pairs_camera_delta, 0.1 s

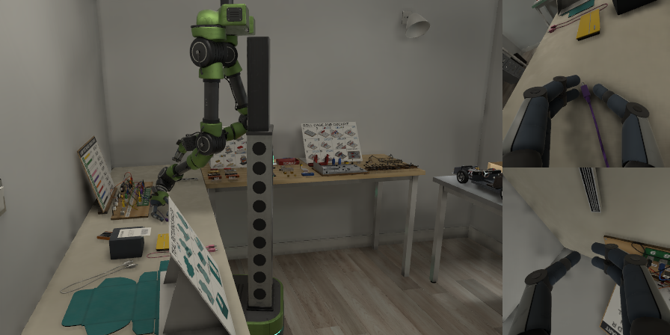R -430 -62 2343, -53 53 66, -7 75 -66, 15, tips 0 -17 145, 12 16 147, -12 15 146. L -385 219 1829, 37 64 -67, -89 46 -5, 19, tips 0 19 145, 12 -17 146, -12 -17 146. Base. Camera 672, -1 -97 -24

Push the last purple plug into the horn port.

R: position x=+0 y=+0 z=+0 grip=-1 thumb thumb_x=+0 thumb_y=+0 thumb_z=+0 index index_x=+0 index_y=+1 index_z=+0 middle middle_x=+0 middle_y=+0 middle_z=+0 | L: position x=+0 y=+5 z=+1 rotation rx=+0.1 ry=+0.1 rz=+0.1 grip=+1 thumb thumb_x=+0 thumb_y=+0 thumb_z=+0 index index_x=+0 index_y=-1 index_z=+0 middle middle_x=+0 middle_y=+0 middle_z=+0
